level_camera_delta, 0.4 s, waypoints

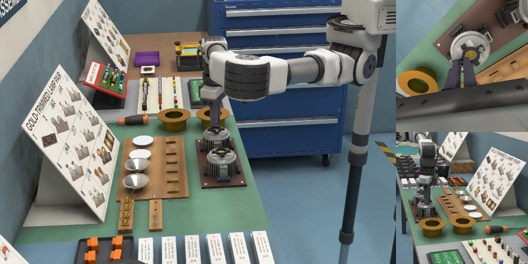R 36 653 1430, 1 100 0, -38 0 -92, 8. Base. Camera 741, -1 43 90, 100 2 0

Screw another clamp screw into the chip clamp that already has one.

R500500500500613500492 B500500500
